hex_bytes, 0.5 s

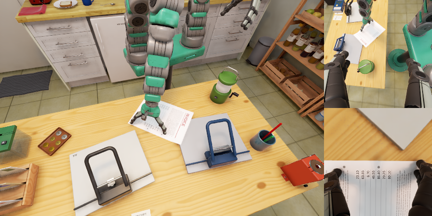R -52 679 369, -13 95 -30, -93 -2 35, 126, tips 0 -89 136, 12 88 138, -12 88 138. L 309 276 671, -52 81 -25, -31 9 95, 126, tips 0 75 145, 12 -74 147, -12 -74 147. Camera 1487, 2 81 59, 100 -3 0

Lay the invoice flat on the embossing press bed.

7FD9E68167E77F98530008007FD7FA8007DA819800800800800800800800800800000800800800800800800800800800
